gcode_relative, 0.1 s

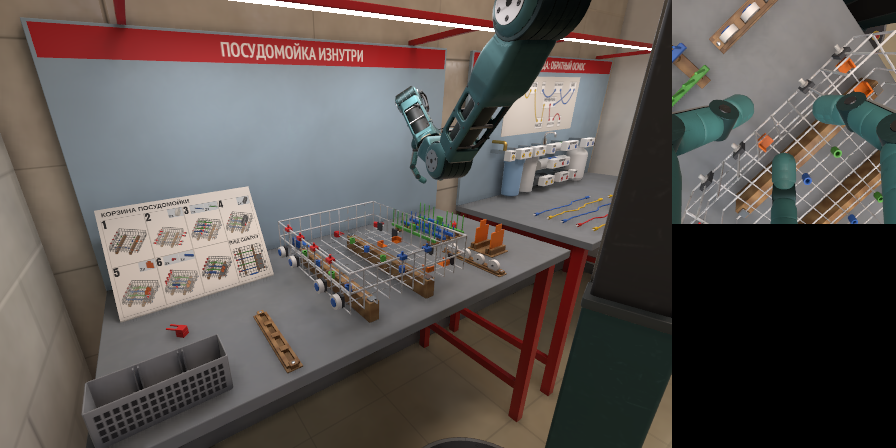R 383 -297 285, -29 5 -96, -4 100 6, 47, tips 0 -32 153, 27 16 153, -28 16 153. Base. Camera -89 646 505, 65 -68 -34, -73 -68 -4

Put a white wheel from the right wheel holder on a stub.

G91 G1 X0.0 Y0.0 Z0.0 A0.0 B0.0 C0.0 S47.3
M100 (base) -0.1 0.0 -3.0
